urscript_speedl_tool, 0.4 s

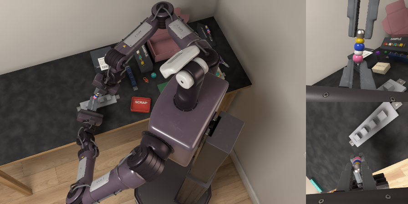R -233 1316 700, -46 89 3, 85 45 -29, 15. L -263 1372 694, 10 -3 99, 89 45 -8, 11. Base. Camera 1521, 2 90 45, 100 -2 0

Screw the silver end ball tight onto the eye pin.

speedl(in_tool([-0.002, 0.001, 0.001, 0.00, -0.02, 0.01]), a=5) # right
rq_move(186) # right
speedl(in_tool([0.000, 0.000, 0.000, 0.00, 0.00, 0.00]), a=5) # left
rq_move(255) # left
set_base([0.000, 0.000, 0.000])
